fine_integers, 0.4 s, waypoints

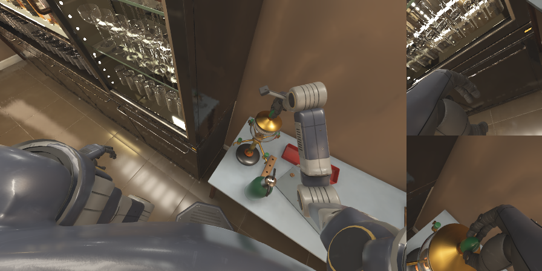R 542 -192 445, 1 1 -100, 98 -17 1, 17, tips 15 31 124, 24 63 125, 6 62 124, -10 42 56, -22 42 51. L 232 462 325, 0 0 -100, -98 20 -1, 41, tips 15 -19 124, 24 -75 126, 6 -74 126, -10 -40 66, -21 -39 59. Base. Head 12 60. Camera 95 15 936, 49 10 -86, 21 -98 0
54231,-19180,44476,24066,20173,161,1738,1516,3057,12379,2373,6345,12505,578,6244,12429,-1025,4250,5619,-2196,4202,5120,23184,46196,32520,-19912,24279,-93,4062,1488,-1882,12430,2379,-7473,12578,631,-7414,12552,-979,-4016,6589,-2107,-3908,5943,0,0,0,2077,10424

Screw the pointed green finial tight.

54337,-19172,43849,29361,10983,-8,246,1819,5445,11500,2197,5188,12185,567,5295,12095,-1025,4340,5573,-2131,4114,5173,23303,46201,32497,-19921,24287,-85,4061,1495,-1889,12432,2347,-7513,12575,634,-7419,12553,-984,-4067,6565,-2084,-3898,5948,6,0,2,2097,10418
